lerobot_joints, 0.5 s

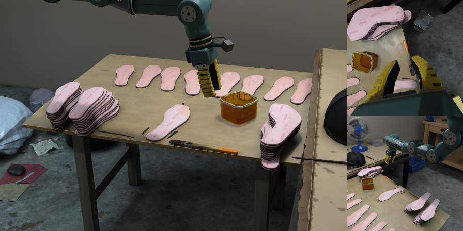R joints -21 37 40 15 1 -78 0, 580 163 787, 22 9 -97, 37 -93 -1, 32. Torso joints 291. Base. Camera 1444 -904 1404, -62 65 -45, 73 68 -3
{"j1.pos": -21.2, "j2.pos": 36.7, "j3.pos": 39.7, "j4.pos": 15.3, "j5.pos": 0.5, "j6.pos": -78.1, "j7.pos": -0.4, "grip.pos": 35, "t1.pos": 290.8, "forward.pos": 0.0, "left.pos": 0.0, "turn_left.pos": 0.0}

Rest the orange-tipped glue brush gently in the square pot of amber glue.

{"j1.pos": -21.2, "j2.pos": 36.5, "j3.pos": 39.4, "j4.pos": 15.9, "j5.pos": 0.5, "j6.pos": -78.1, "j7.pos": -0.4, "grip.pos": 34, "t1.pos": 238.5, "forward.pos": 0.1, "left.pos": -0.1, "turn_left.pos": 0.0}
